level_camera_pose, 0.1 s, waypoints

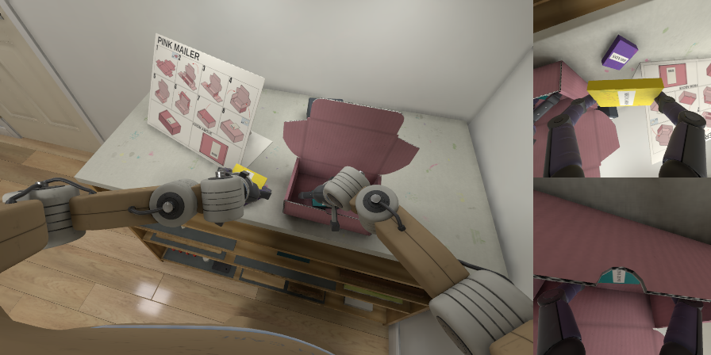R 161 633 400, 2 88 47, -100 0 4, 97, tips 0 -55 146, 0 58 146. L -47 535 387, 11 73 67, -90 -22 39, 83, tips 0 55 146, 0 -45 146. Base. Head 16 53. Camera 652, 0 80 60, 100 0 0
R540658350502588547400500504097t500500500i500500500 L488634347511573567410478539083t500500500i500500500 B500500500 E500500

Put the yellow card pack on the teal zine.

R540658350502588547400500505090t500502500i500496501 L488634347510574567410478539068t500480500i500528496 E499500
